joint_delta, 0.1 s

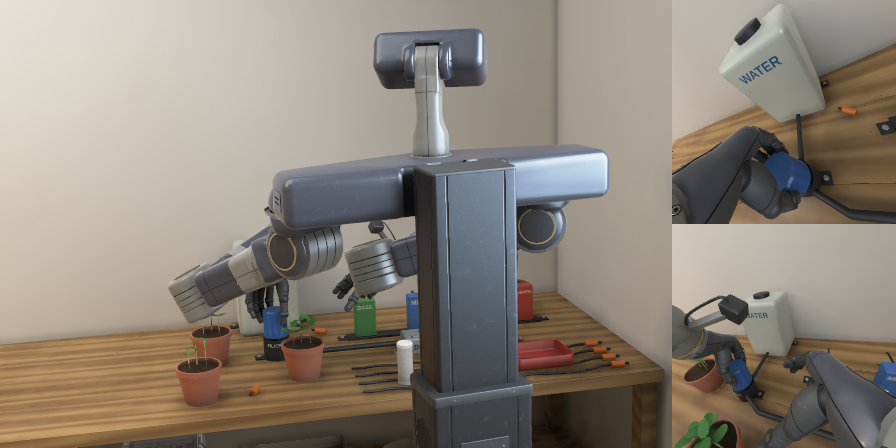R joints -68 74 101 98 -16 -71 -27, 538 36 139, 5 71 -70, 100 -7 0, 96, tips 15 -12 123, 23 106 124, 6 106 125, -9 40 66, -21 39 59. L joints 33 67 -77 79 36 -82 62, 606 180 93, -8 -3 -100, -94 -33 8, 48, tips 14 -16 124, 21 -78 126, 4 -79 125, -12 -72 122, -28 -74 109. Torso joints 615. Base. Camera -1425 520 754, 95 -23 -21, -25 -97 -5

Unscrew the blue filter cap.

R500501499500499500501500t500500500i500500500l500500500 L401504540417438347746485t503471493i499515497m500509498r500500500l500500500 B500500500
